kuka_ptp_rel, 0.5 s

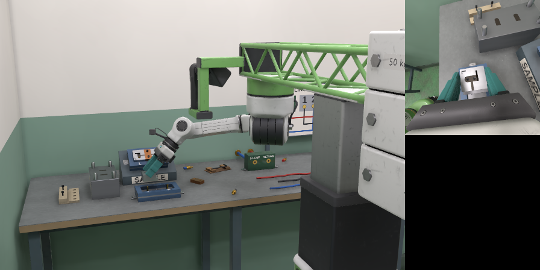R joints 30 83 -100 93 -73 44 -37, 793 302 927, 1 67 -74, 100 -1 0, 56. Torso joints 378. Base. Camera -884 575 1455, 93 -28 -22, -29 -96 -1

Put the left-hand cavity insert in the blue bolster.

PTP_REL {A1 -0.98, A2 -1.62, A3 -1.13, A4 -1.14, A5 -0.81, A6 -0.78, A7 -1.11}
GRIP(39.8)
